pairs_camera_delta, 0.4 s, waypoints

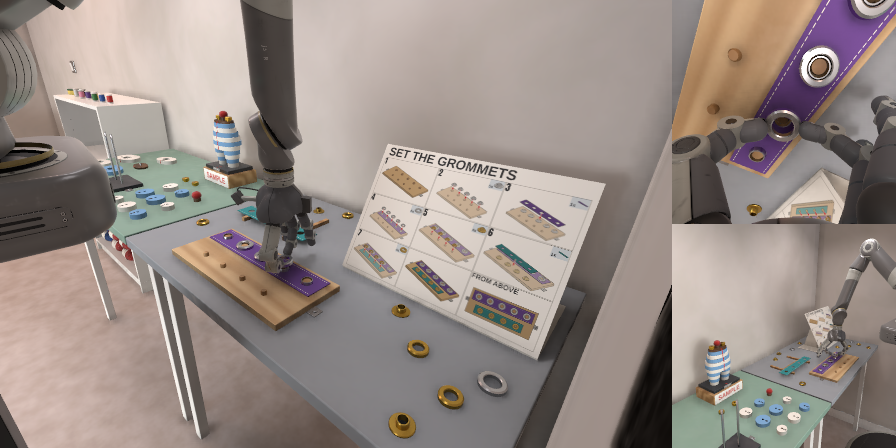R -114 78 774, -1 91 42, 24 -40 88, 33, tips 0 -30 158, 30 106 170, 0 26 160, -30 105 171. Camera 435, 1 -91 -41

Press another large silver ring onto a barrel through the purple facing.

position x=+1 y=+11 z=+5 rotation rx=+0.0 ry=-0.1 rz=+0.0 grip=-16 thumb thumb_x=+0 thumb_y=+17 thumb_z=-8 index index_x=+0 index_y=-3 index_z=+2 middle middle_x=+0 middle_y=-25 middle_z=-13 ring ring_x=+0 ring_y=-3 ring_z=+1
